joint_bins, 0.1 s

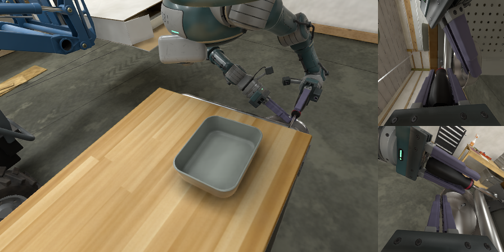R joints -21 -9 -80 81 20 -37 105, -100 270 843, -28 82 -50, 80 49 35, 5. L joints -63 -11 35 46 -2 106 122, -85 305 901, 92 39 1, 5 -10 -99, 32. Torso joints 592. Camera 419 609 1395, -30 -66 -69, -84 53 -14

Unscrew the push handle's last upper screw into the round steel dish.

128 128 128 128 128 128 128 1 131 126 136 126 122 129 88 0 128
